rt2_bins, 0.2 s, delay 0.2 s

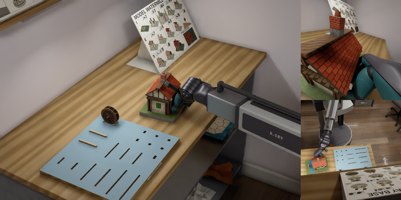R 631 -436 877, 44 -4 -90, -13 -99 -2, 8, tips 18 27 104, 18 68 106, 7 33 70, -8 29 64, -17 31 57. Base. Camera 345 1084 1954, 20 -80 -56, -97 -24 -2

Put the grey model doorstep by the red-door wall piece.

0 128 128 128 128 128 128 255 128 128 128 128 128 128 128 128 128 128 128 128 128 128 128 128 128 128
